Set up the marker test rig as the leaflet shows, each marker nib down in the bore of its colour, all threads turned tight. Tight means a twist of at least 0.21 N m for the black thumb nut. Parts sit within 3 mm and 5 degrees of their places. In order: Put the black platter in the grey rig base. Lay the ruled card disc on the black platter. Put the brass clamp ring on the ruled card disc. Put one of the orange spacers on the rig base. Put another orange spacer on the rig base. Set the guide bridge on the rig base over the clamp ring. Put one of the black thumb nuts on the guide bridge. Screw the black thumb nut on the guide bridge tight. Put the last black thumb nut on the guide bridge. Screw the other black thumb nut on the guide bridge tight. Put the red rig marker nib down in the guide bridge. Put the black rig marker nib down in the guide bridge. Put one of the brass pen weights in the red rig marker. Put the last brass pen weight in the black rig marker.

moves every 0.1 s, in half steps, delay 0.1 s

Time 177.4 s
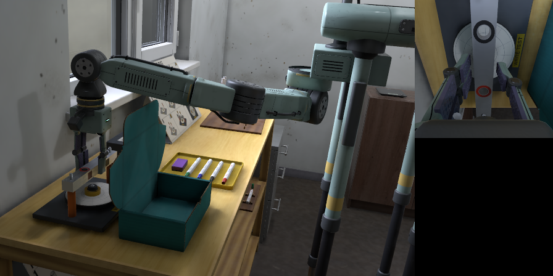C519 R436603490500600500597499476040e525557492

R504462507
R509462518500498500500
R521470544
R535476571500498500500e524486483
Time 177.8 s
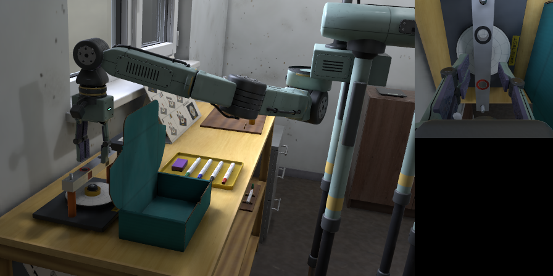C519 R437596493500600500597500477045e525554493

R545482591500496500500e528484482
R547486601e525484487
R551490606501496498500e518490491
R550490604e511492495
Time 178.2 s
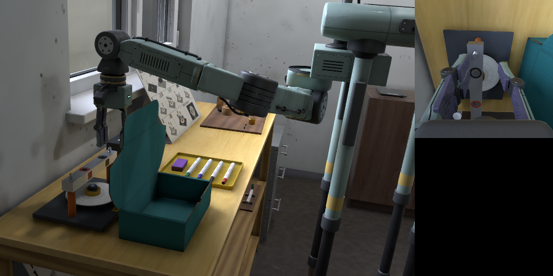C519 R446592512499600499598500478045e531551489

R550492604e506494498
R552496608502498499500e501494502
R554500607e495492505
R554502607e490492509
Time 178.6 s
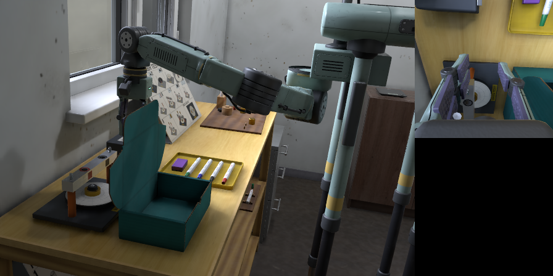C519 R457591533500600499598500480045e533549489

R553506606e483494513
R553512606e478496517
R555516607501502498500e473494522
R554518607e470494525
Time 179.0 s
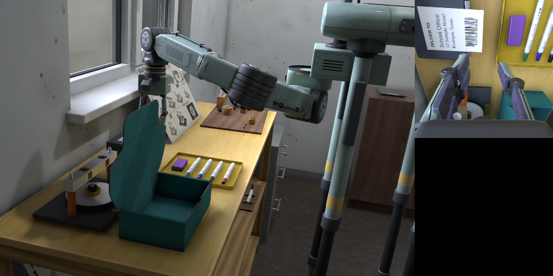C519 R467592555500600499598500480045e530547491

R552516604e467490530
R555514607502502499500e461490538
R555510605e458488543
R553508606e456486550
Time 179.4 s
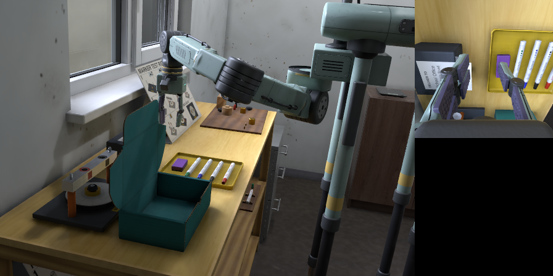C519 R478596577500600499598500479045e523545498

R553510606e452484559
R552510604e454486563
R552510604e454484571
R555512605e454486578
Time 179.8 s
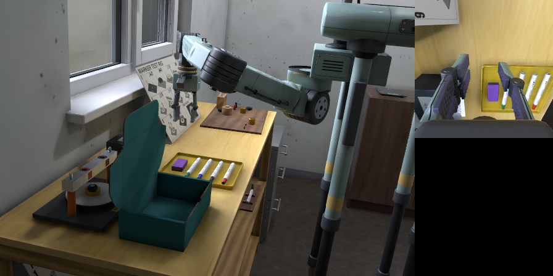C519 R488597595500600499598500479045e513542510

R554512603e447508584
R554512603502502499500e445524591
R553514606e453518597
R553514606e465500604
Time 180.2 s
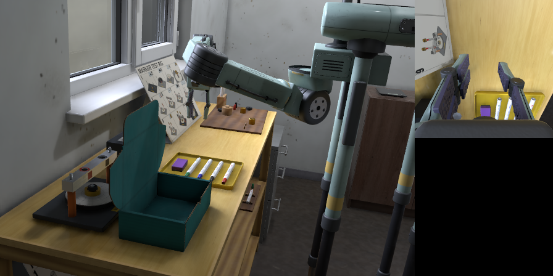C519 R500600620500600499598500478045e502542527

R552512604e474492607
R554512601e481494607
R555512605e486498612
R553512606e495498614
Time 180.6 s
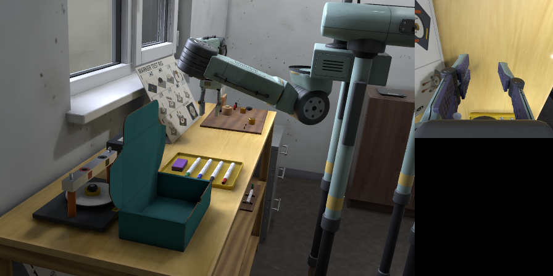C519 R511603641500600499598499478045e496541550

R553512606e501502612
R552512604502502501500e509502612
R552512602e517502610
R552510604e523508610
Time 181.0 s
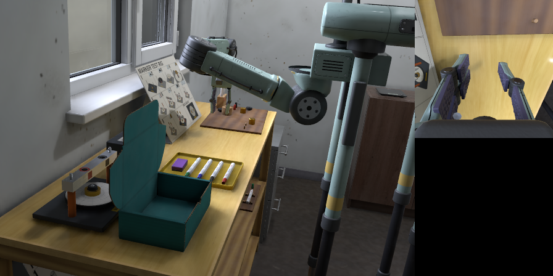C519 R522605663500600499597500477045e496542574

R552510604e529512608
R552512604e533516603
R552512604e542516604
R552514604502502499500e549518600
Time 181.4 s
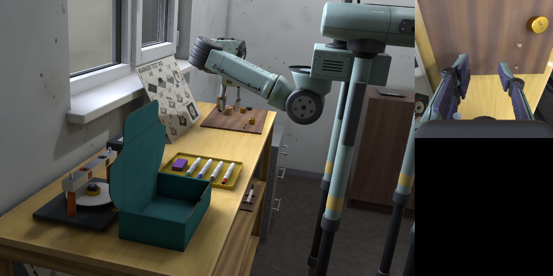C519 R533608685500600499597500477045e502544597

R550512604e557518598
R551512606e565520598
R550512604e572522594
R552512602e580528590
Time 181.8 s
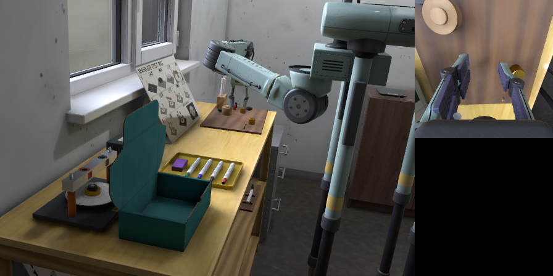C519 R543610706501600499597499476045e513548618

R545510593e583522578
R538510581
R525506559
R517504537
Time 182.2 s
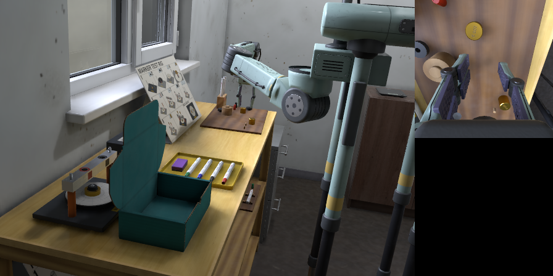C519 R553612724501600499597499476045e531553635

R505502517
hold
hold
hold
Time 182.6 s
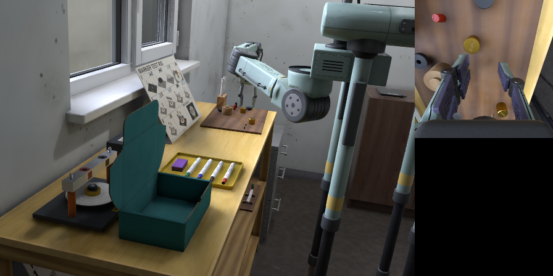C519 R554613728500600500597500476045e536554639

hold
hold
B500497500
B500491500
B499481500
